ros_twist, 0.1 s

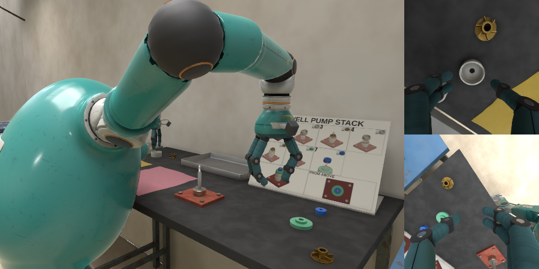R 330 -421 171, 1 0 -100, -95 30 -1, 39, tips 0 -29 145, 12 27 146, -12 27 146. L 450 564 62, -1 1 -100, -56 -83 0, 68, tips 0 43 146, 12 -42 147, -12 -42 147. Base. Camera -121 -859 356, 51 84 -15, 86 -52 1

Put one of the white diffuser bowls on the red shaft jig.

right_twist: {linear: {x: 0.000, y: 0.000, z: 0.000}, angular: {x: 0.00, y: 0.00, z: 0.00}}
right_gripper: {position: 0.040}
right_thumb: {thumb_x: 0.000, thumb_y: 0.000, thumb_z: 0.000}
right_index: {index_x: 0.000, index_y: 0.000, index_z: 0.000}
right_middle: {middle_x: 0.000, middle_y: 0.000, middle_z: 0.000}
left_twist: {linear: {x: -0.003, y: -0.001, z: -0.010}, angular: {x: 0.00, y: 0.00, z: 0.00}}
left_gripper: {position: 0.069}
left_thumb: {thumb_x: 0.000, thumb_y: 0.000, thumb_z: 0.000}
left_index: {index_x: 0.000, index_y: 0.000, index_z: 0.000}
left_middle: {middle_x: 0.000, middle_y: 0.000, middle_z: 0.000}
cmd_vel: {linear: {x: 0.000, y: 0.000}, angular: {z: 0.00}}
